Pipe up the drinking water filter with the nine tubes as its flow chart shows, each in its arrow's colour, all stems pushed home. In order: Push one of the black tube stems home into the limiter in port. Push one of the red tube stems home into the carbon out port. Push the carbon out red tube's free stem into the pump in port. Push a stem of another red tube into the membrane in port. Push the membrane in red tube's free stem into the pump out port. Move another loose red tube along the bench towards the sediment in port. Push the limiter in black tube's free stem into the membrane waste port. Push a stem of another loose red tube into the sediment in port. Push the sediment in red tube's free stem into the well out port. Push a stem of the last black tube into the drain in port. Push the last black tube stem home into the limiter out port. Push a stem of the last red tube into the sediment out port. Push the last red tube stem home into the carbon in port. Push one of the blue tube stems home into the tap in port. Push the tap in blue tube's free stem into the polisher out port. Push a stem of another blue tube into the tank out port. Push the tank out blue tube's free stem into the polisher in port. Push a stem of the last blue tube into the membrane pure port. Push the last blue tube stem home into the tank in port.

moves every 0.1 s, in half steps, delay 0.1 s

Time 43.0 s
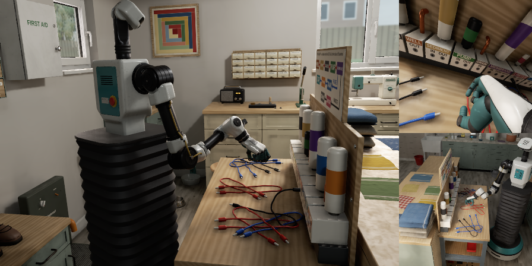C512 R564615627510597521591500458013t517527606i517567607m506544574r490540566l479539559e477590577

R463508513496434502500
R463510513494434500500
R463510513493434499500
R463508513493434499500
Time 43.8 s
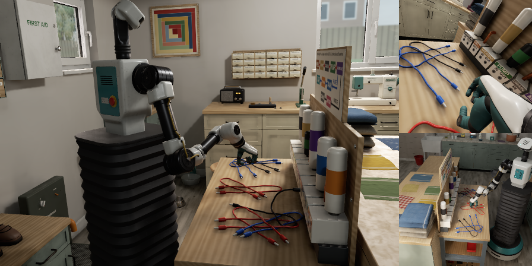C512 R549619631493599514591500542013t517527606i517567607m506544574r490540566l479539559e475588557

R461508514495436496500
R461508514495434496500
R461510514495434496500
R464510514495434496500
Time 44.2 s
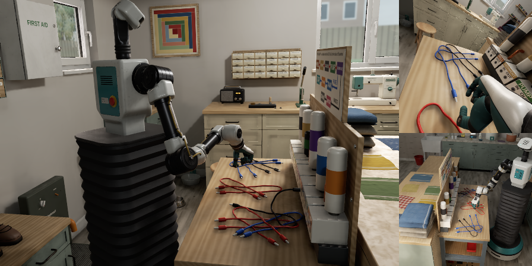C512 R542621633491599508565500576013t517527606i517567607m506544574r490540566l479539559e478585552

R463510516498434496500
R463508516498434496500
R461508514500434494500
R461508514500434494500
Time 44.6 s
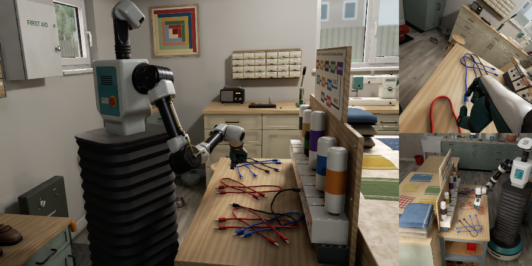C512 R535623635492600502527500596013t517527606i517567607m506544574r490540566l479539559e481584551

R461510514500434494500
R461510514500436494500
R461508514500438494500
R464508514501440496500
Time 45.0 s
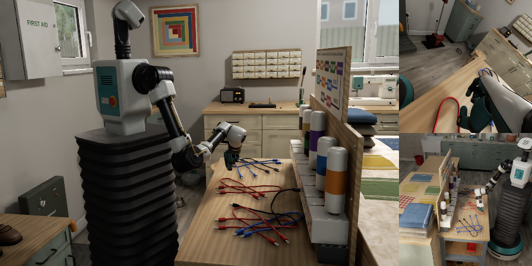C512 R528626637496600499484500599013t517527606i517567607m506544574r490540566l479539559e483585555

R468506512501448496500
R474506509503456497500
R479504509503466497500
R484502507501474498500
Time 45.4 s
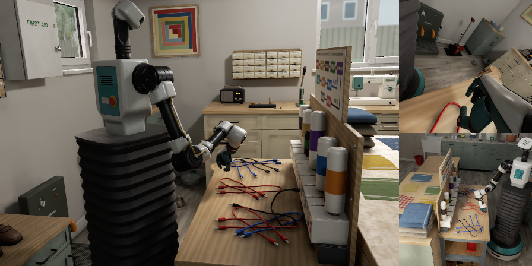C512 R523627640500600500453500588013t517527606i517567607m506544574r490540566l479539559e483587562

hold
R496498502500494500500
hold
hold
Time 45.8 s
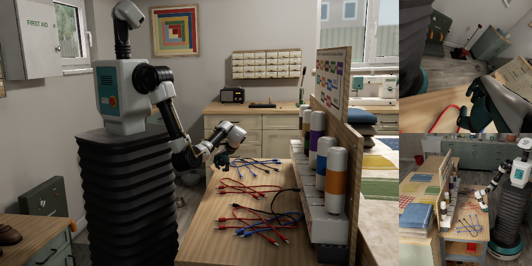C512 R521628640500600500445500583013t517527606i517567607m506544574r490540566l479539559e482587565

hold
hold
hold
R500498503
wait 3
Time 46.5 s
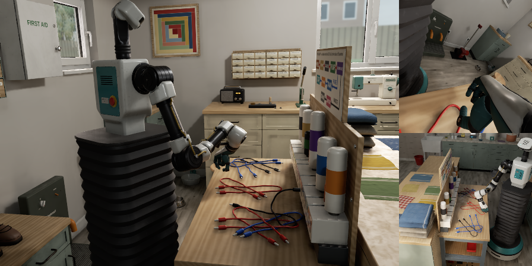C512 R522628640500600501445499583013t517527606i517567607m506544574r490540566l479539559e483587566

R497512500498508499500t500502500
R497528500498518499500t500506498i501495498m500500499r500500499
R497546500498522499500t500503500i500497500m500500501r499500500
R498550499500520500500t501506498i501494498m500500499r500500499l500500499
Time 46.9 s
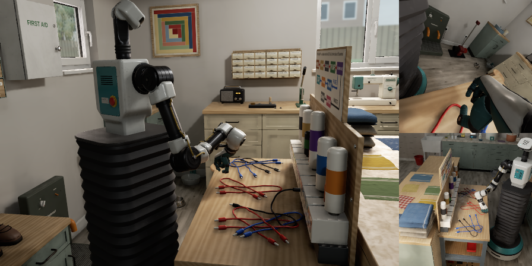C512 R522631640500600500451500587008t518531606i518564607m506543574r490540566l479539559e481588565

R498544499500512500500t500498501i500501501m500500501r500500501l500500501
R497536500500506500500t500504498i501495498m500500499r500500499l500500499
R499520502t499497501i499502501m500500501r500500501l500500501
Rt500498501i499502501
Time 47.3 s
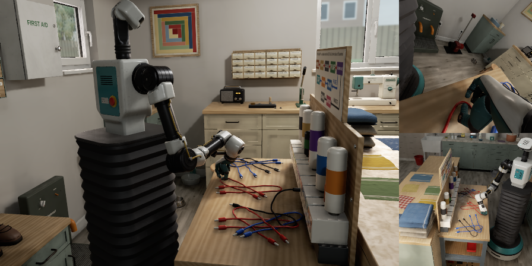C512 R521640640500600500458500591004t518533605i518561606m506543574r490540565l478539559e477589566

hold
Rt500498501i499503502
hold
Rt500504500i500496501
R499500502
Ri501495501
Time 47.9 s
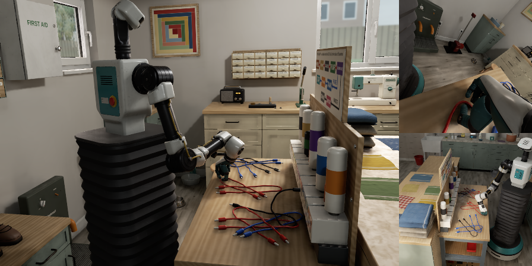C512 R522640640500600500458500591007t518531606i518563607m506543574r490540566l478539560e477589566

Rt500503500i501495500
Ri501495500
Rt500497500i500495500
Ri500496500
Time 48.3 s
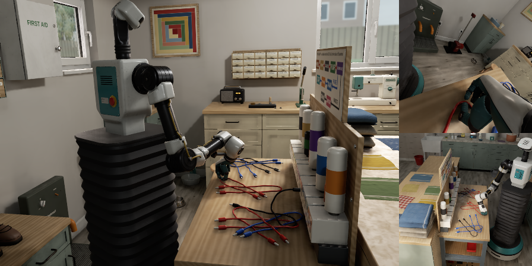C512 R522640640500600500458500591000t518535606i519556607m506543574r490540566l478539560e477589566

Ri500496500
Rt500499500i501496500
Ri501496500
Ri500496500
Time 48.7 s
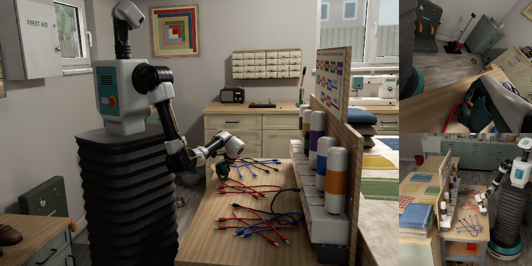C512 R522640640500600500458500591001t518532606i519552607m506543574r490540566l478539560e477589566

Rt500505498i500497498m500500499r500500499l501500499
Rt502517492i503488491m500500497r500500497l501500498
Rt503526484i505480483l501500497
Rt503528481i506477479m500500497r500500497
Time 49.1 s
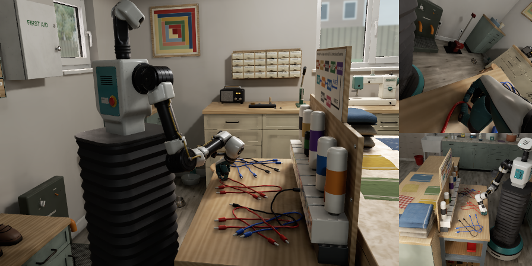C512 R522640640500600500458500591000t518534606i519550607m506543573r490540565l479539559e477589566

Rt503528480i506476478m500500497r500500497l501500497
Rm500500497r500500497
Rt504528479m500500497r500500497l500500498
Ri507475477m500500497r500500497l500500498
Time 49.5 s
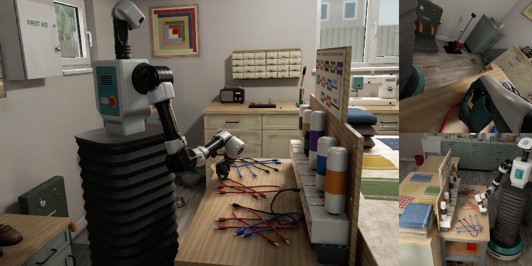C512 R522640640500600500457500591000t518535606i519550608m506543569r490540561l479539555e477589566

Rm500500497l500500498
Rm500500497r500501497l500501498
Rm500500497l500501498
R499492502m500501498
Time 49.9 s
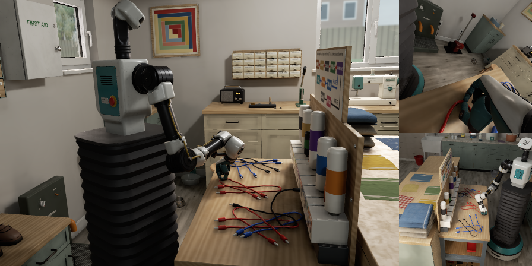C512 R522640640500600500457500590000t518536607i519550608m507544565r490540558l479540553e477589566

R500474500500496500500m500501498r500501499l500501499
R503446500499492502500i507475476m500501499
R505420497499490502500t504528478r499502499l500501499
R509402492497490503500
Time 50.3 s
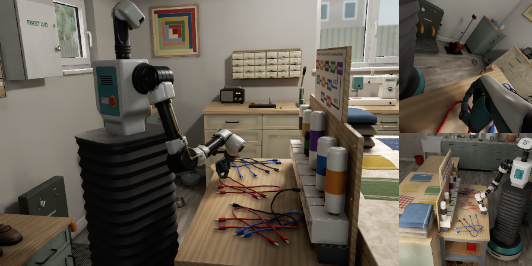C512 R522636640500600500455500589000t518536607i519550608m507545563r490541557l478541551e478589565

R513392488498490506500
R517388486496492507500
R519388484495492509500
R520390483495494509500
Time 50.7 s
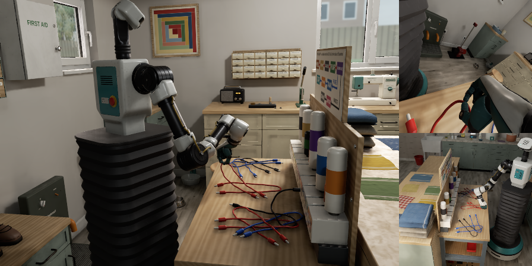C512 R524617637497600498450500586000t518536607i519550608m507545563r490543556l478542551e490583560

R523390483494496510500
R523392480494496510500
R524390478494496510500
R524390478494498510500
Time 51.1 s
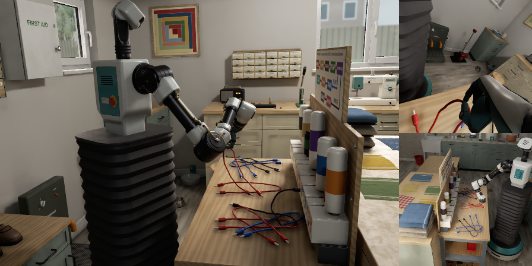C512 R528596634492599494447500585000t518536607i519550608m507545563r490543556l478542551e507571554

R525390480494498510500
R525394480494498510500
R525396477494498510500
R523404480494500510500
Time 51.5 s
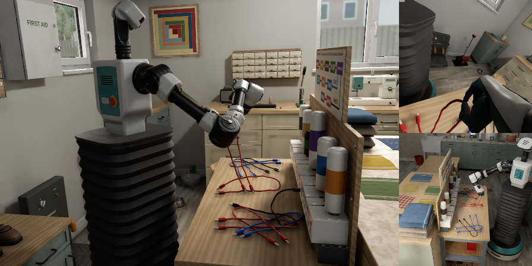C512 R533576629486598490445500584000t518536607i519550608m507545563r490543556l478542551e520556550

R520416480495500509500
R516432485495500506500
R513446488496500505500
R508464494496500505500
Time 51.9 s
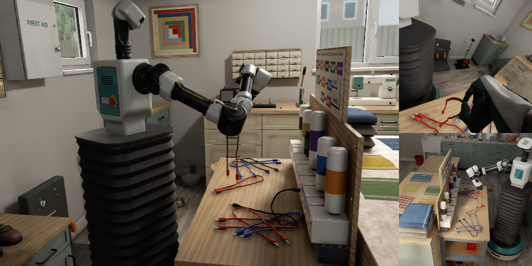C512 R537560625480597487445500583000t518536607i519550608m507545563r490543556l478542551e526546551

R501482498
hold
hold
hold
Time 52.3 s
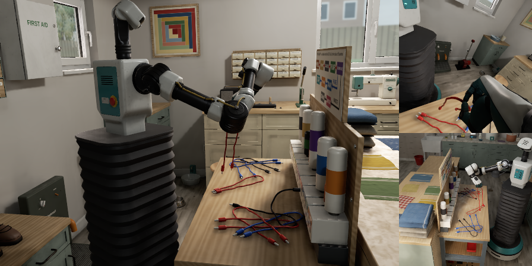C512 R538555624478596485445500583000t518536607i519550608m507545563r490543556l478542551e527545552

R497496500
hold
hold
hold
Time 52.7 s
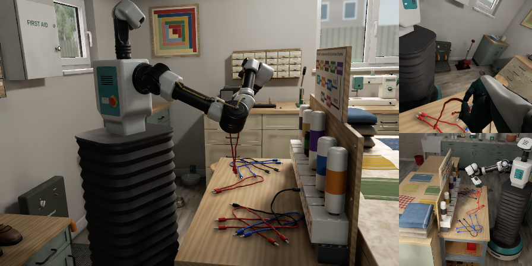C512 R538555624478596485445500583000t518536607i519550608m507545563r490543556l478542551e527545552

hold
hold
hold
hold
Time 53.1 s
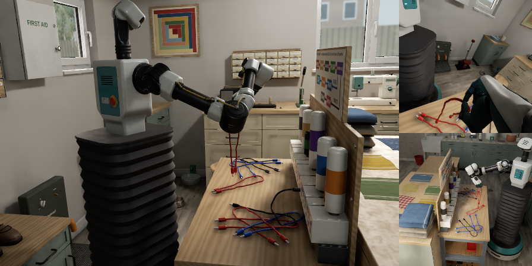C512 R538555624478596485445500583000t518536607i519550608m507545563r490543556l478542551e527545552

hold
hold
hold
hold
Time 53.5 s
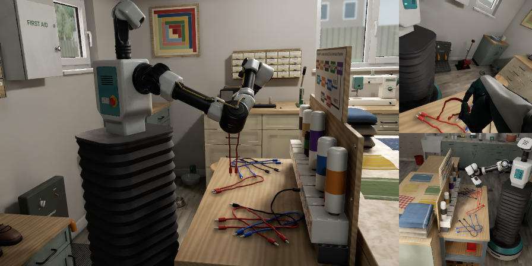C512 R538555624478596485445500583000t518536607i519550608m507545563r490543556l478542551e527545552

hold
hold
hold
hold
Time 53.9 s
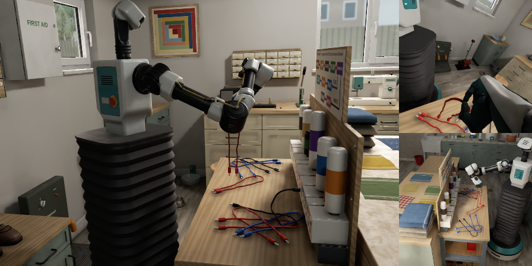C512 R538555624478596485445500583000t518536607i519550608m507545563r490543556l478542551e527545552

hold
hold
hold
hold
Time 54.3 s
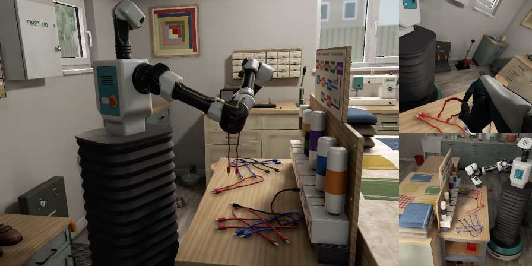C512 R538555624478596485445500583000t518536607i519550608m507545563r490543556l478542551e527545552

hold
hold
hold
hold
B501501498
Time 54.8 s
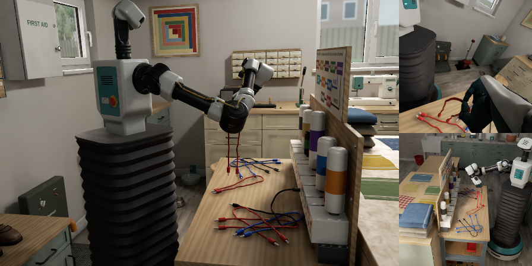C512 R538555624478596485445500583000t518536607i519550608m507545563r490543556l478542551e527545552

B507508491
B518518478
B529529464
B537537454
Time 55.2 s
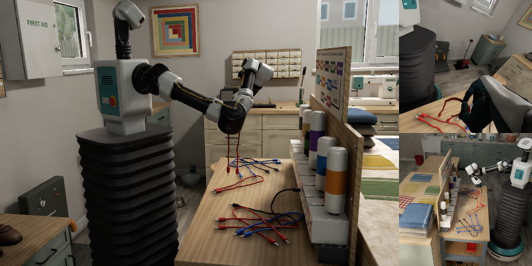C512 R538555623478597487448500586000t518536607i519550608m507545563r490543556l478542551e525545554

B542542449
B544543447
B540539451
B533533458
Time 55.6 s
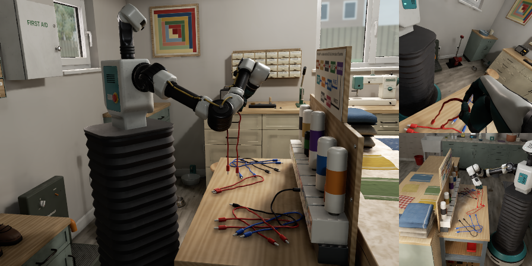C512 R539555633476597489461501592000t518536607i519550608m507545563r490543556l478542551e516545564

B523523470
B513512483
B506507491
B507513486
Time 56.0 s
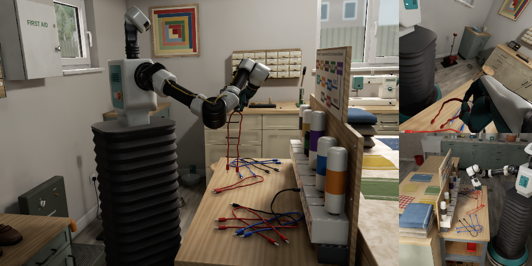C512 R540555636475596491468501595000t518536607i519550608m507545563r490543556l478542551e510544568

B514527473
B523539460
B529549451
B532553447
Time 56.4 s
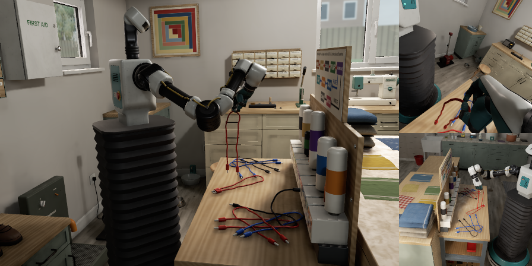C512 R537555637475597494477500597000t518536607i519550608m507545563r490543556l478542551e504545574

B531552448
B527546452
B521536461
R499500489 B514523474
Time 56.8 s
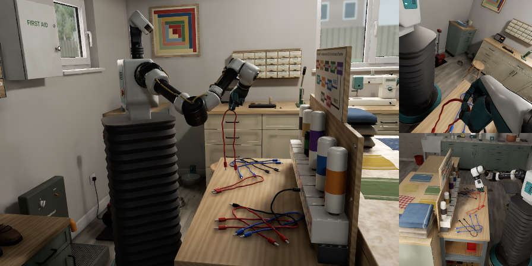C512 R534555647474596497491501600000t518536607i519550608m507545563r490543556l478542551e492545587

B506511488
B503510491
B504520482
B509536467
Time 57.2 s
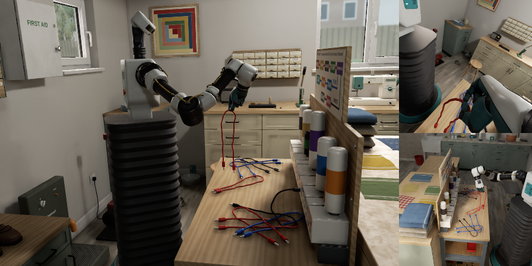C512 R533556646474596499495500600000t518536607i519550608m507545563r490543556l478542551e487544591

B513548456
B516557450
B517559448
B516557449
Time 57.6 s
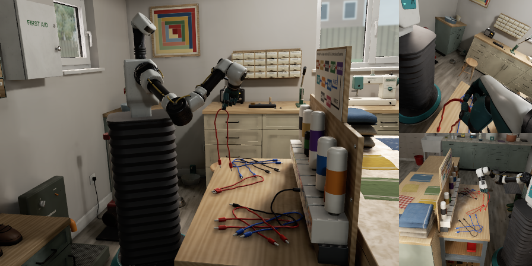C512 R525555656474597502508500600000t518536607i519550608m507545563r490543556l478542551e476545604

B513547456
B510536466
B506520480
hold
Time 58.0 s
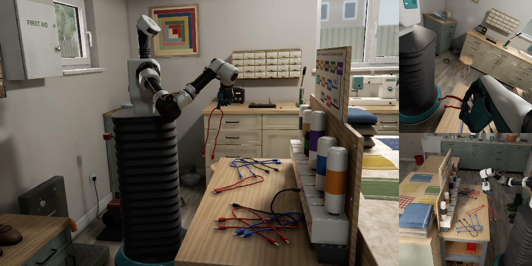C512 R520555663474596504519501598000t518536607i519550608m507545563r490543556l478542551e462544618

hold
hold
hold
hold
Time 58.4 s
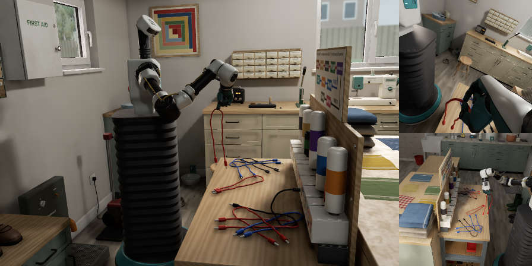C512 R520556660474596505520500598000t518536607i519550608m507545563r490543556l478542551e461544619

hold
hold
hold
hold
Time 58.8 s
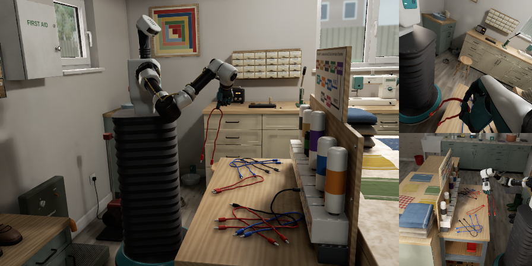C512 R520555662474597505520500598000t518536607i519550608m507545563r490543556l478542551e462545619

hold
hold
R502496510497510503500
R505498515495520509500
